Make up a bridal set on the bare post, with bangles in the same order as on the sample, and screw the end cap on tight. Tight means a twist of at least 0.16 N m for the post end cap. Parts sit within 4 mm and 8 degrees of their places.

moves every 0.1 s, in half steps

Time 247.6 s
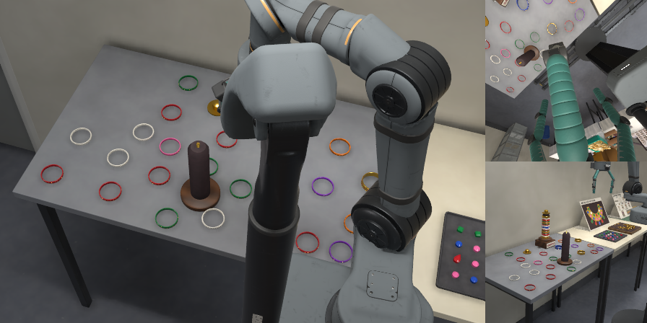C553 R517729440500600500596500471128e561653400

hold
B500504500
B500513500
B500525499
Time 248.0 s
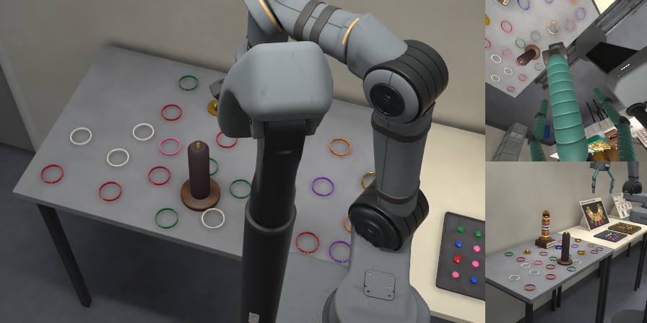C553 R516729440500600501596500471128e559653401

B500538499
B500548499
B501556499
B501562498
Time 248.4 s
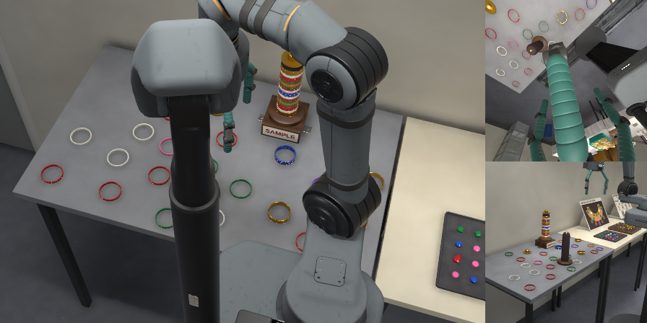C553 R494729447500600500596500471128e541653406

B500564498
B500564498
B500561499
B500556499
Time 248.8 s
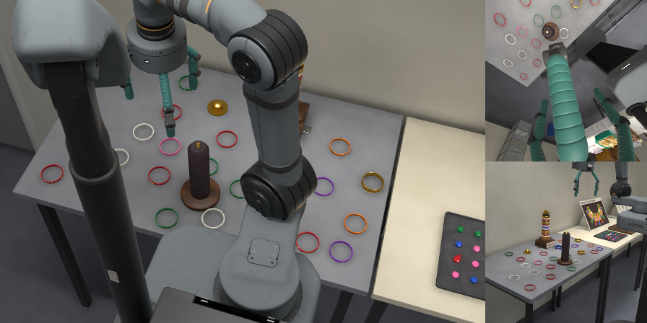C553 R467729455500600500595500470128e514653414

B500548499
B500538499
B500527499
B500514500
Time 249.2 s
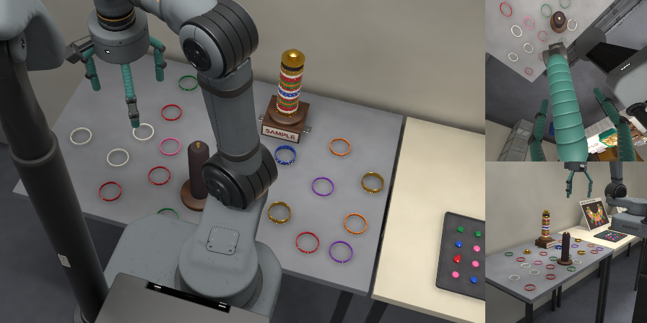C553 R453729460501600500595499470128e498653420

hold
hold
hold
hold
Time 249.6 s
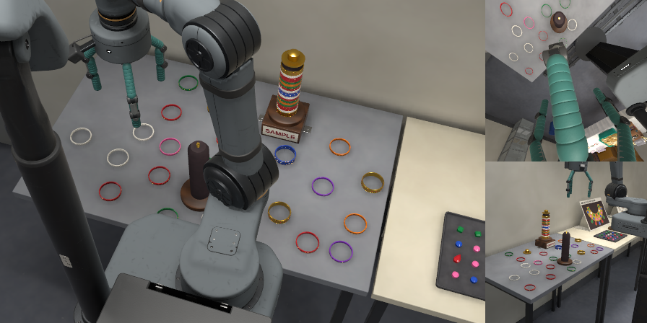C553 R454729460500600500595500470128e497653420

hold
hold
hold
hold
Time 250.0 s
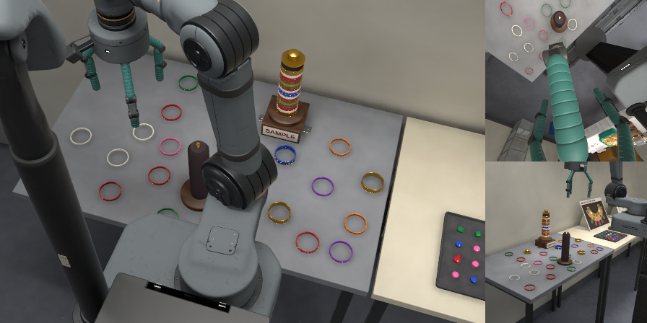C553 R454729460500600500595500470128e497653420

hold
hold
R500504500
R500514500e500514500
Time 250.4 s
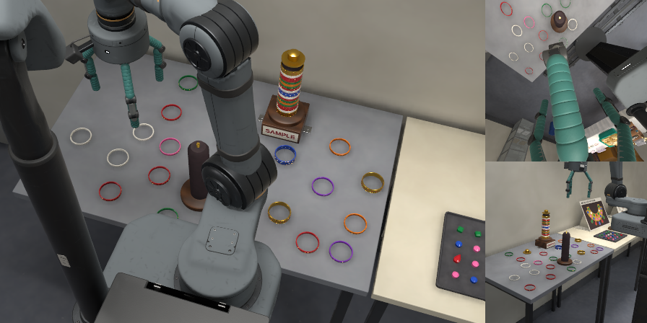C553 R453730460500600500595500470128e497653420

R500528500e500530500
R500540500e500540500
R500550500e500542500
R500550500e500542500
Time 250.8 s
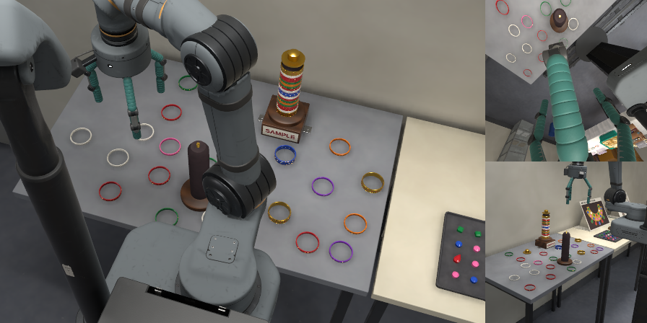C553 R453739460500600500595500470128e497661420

R500546500e500542500
R500542500e500542500
R500540500e500542500
R500542500e500542500
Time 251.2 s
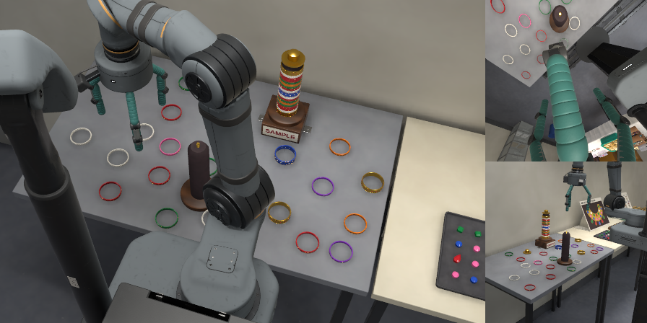C553 R453749460500600500595500470128e497670420

R500542500e500542500
R500542500e500542500
R500538500e500542500
R502534500e500542500
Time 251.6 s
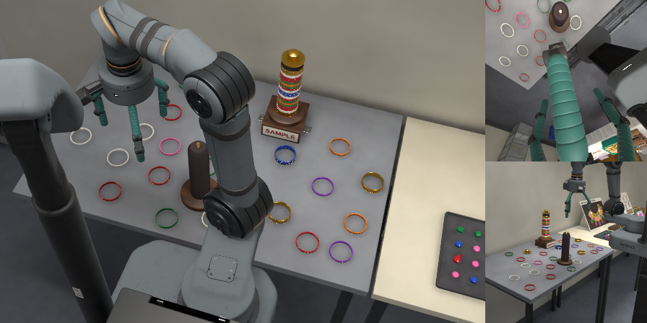C553 R453758460500600500595500470128e497679420

R502524500e500538498
R500512500
hold
hold
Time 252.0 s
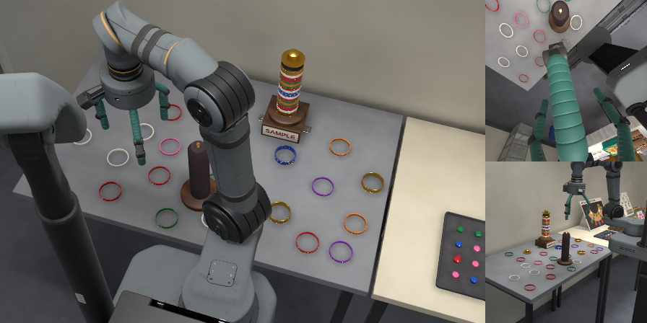C553 R454760460500600500595500470128e497684419

hold
hold
R518502504500500500460
R541506508500500500460
R573520514500500500460
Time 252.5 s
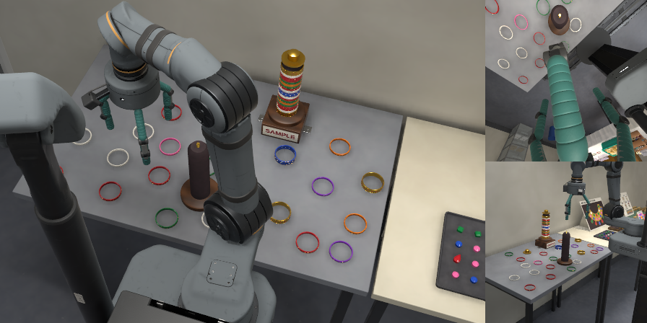C553 R457760461500600500595500470123e499684419

R594532519500500500460
R602540520500500500460
R602542520
R600544520
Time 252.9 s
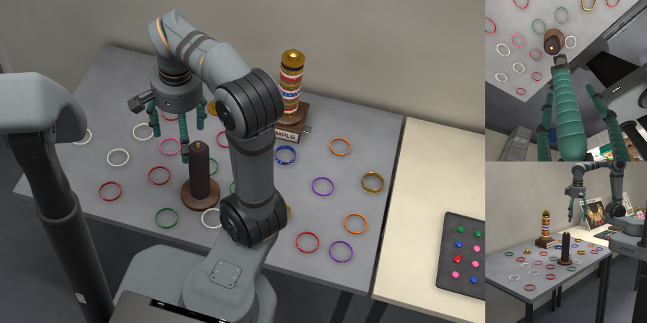C553 R479768465500600500595500470089e510683416

R600544520
R600544520
R600544520
R600546520
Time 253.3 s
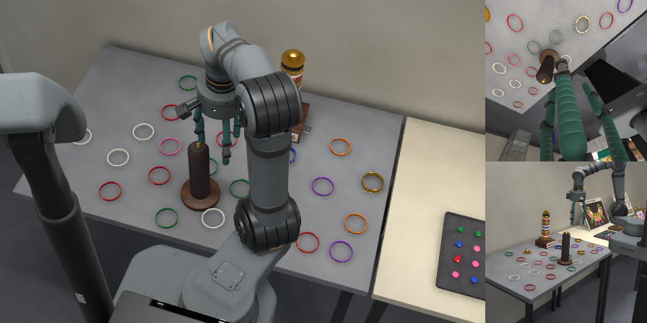C553 R500778469500600500595500470076e517684416

R600546520
R600546520
R600548522
R598548522
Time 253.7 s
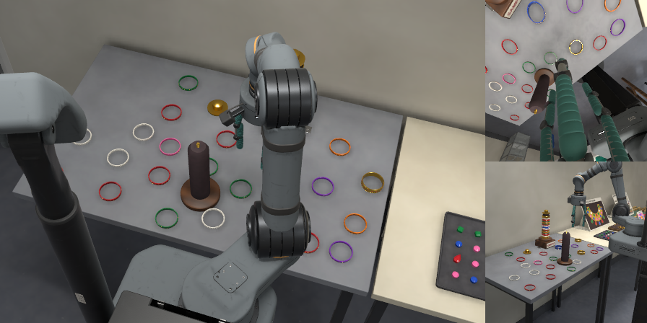C553 R522789473500600500595500470076e524686422

R598548520
R598546520
R598546522
R598548522
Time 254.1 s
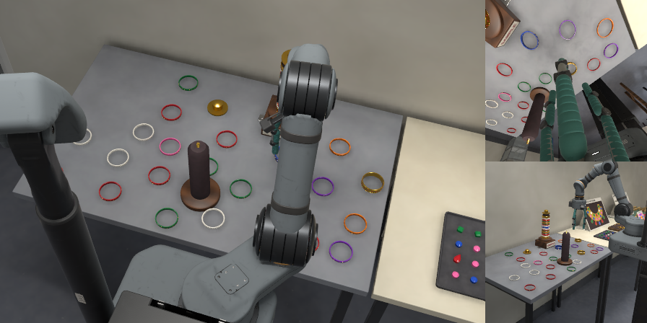C553 R544799477500600499595500470076e534691431

R598550522
R598550522
R598550524
R598550522
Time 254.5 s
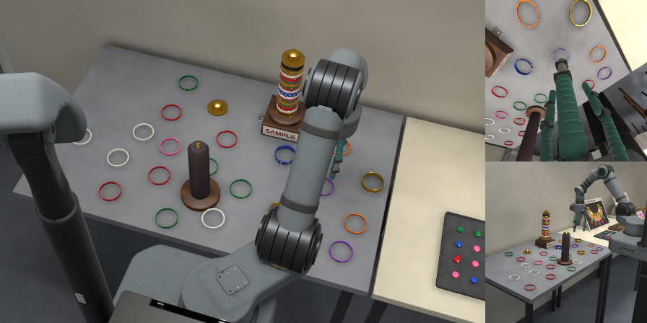C553 R565810482499600499595500470076e547700439

R598552522
R598552522
R596554524
R588554522
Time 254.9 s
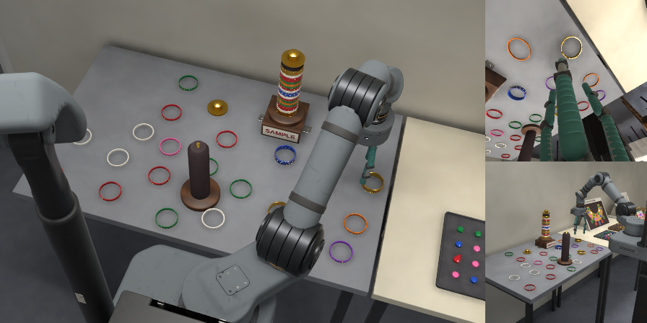C553 R586822486499600499595500470076e561713446

R578550521502500498500
R556540516
R533528511
R511512506
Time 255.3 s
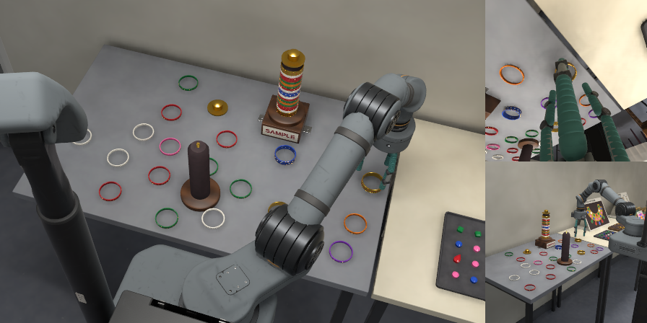C553 R599831488499600499595501470076e569726449

R501502504
hold
hold
hold
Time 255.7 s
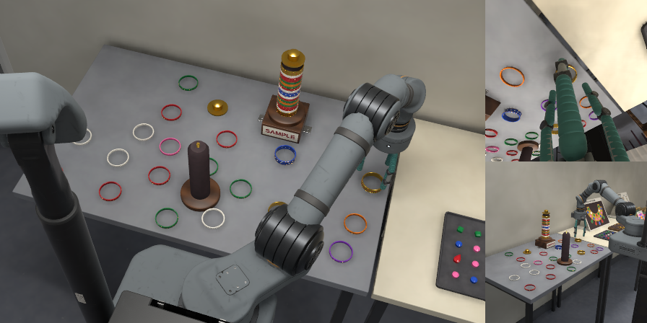C553 R599832489500600500595500470076e569726449

hold
R496520497
R495538495
R497544495
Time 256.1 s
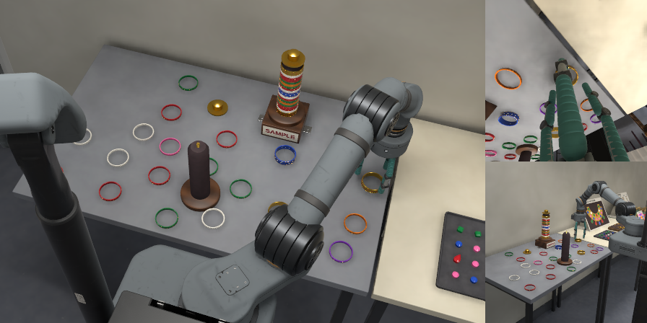C553 R598837488500600500595500470076e569727450

R500538498500500500479
R500524500
R500510500
R500502500
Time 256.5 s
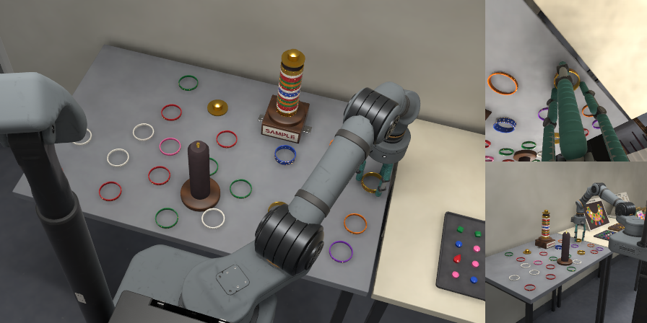C553 R598841488500600500595500470061e570731451

hold
hold
R498482500
R492462499500500500496
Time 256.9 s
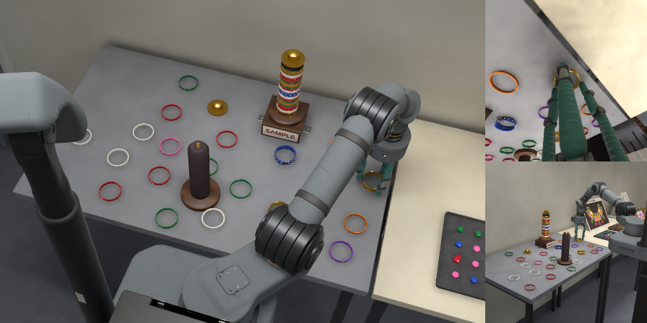C553 R598839488500600500595500470059e570730451

R468440498e476448483
R442428494500502500500e462434481
R424426493
R414434492
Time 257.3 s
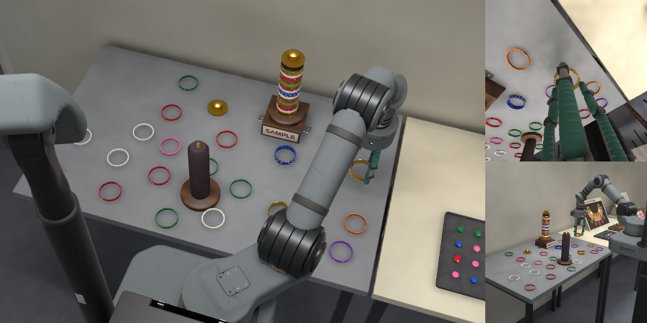C553 R585824487501600501595500469059e562716446

R408440493
R408444493
R406446493498502502500
R404448493
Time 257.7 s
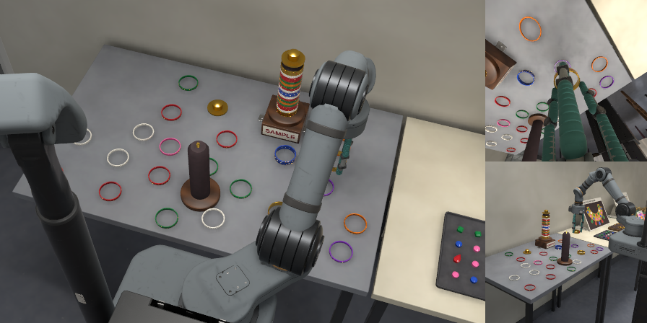C553 R566812486501600501595500468059e549703442

R402450492
R402452492
R402454492
R402456492498502502500
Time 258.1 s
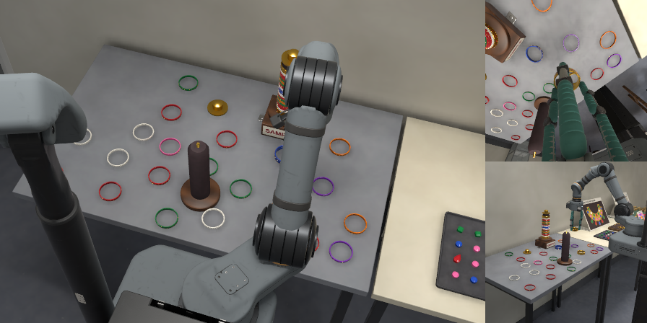C553 R545801484501600501595500468059e536694436

R402458492
R400458492
R400458492
R400460492
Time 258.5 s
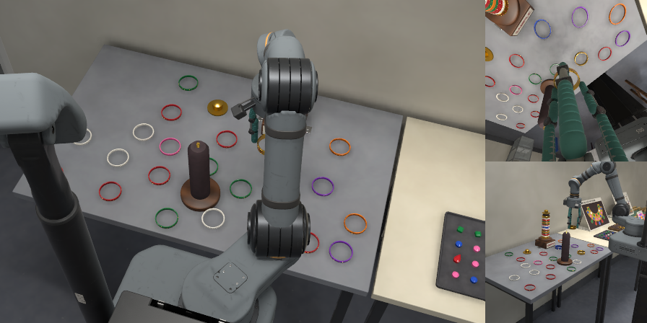C553 R524792482501600501594500467059e525689431

R400462492
R400464492498502502500
R398466492
R398470492
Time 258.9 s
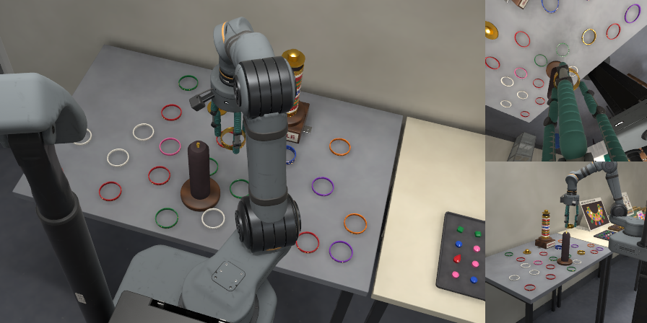C553 R502784480500600500594500466059e515687428

R404476493
R414484494
R438496495
R466506497
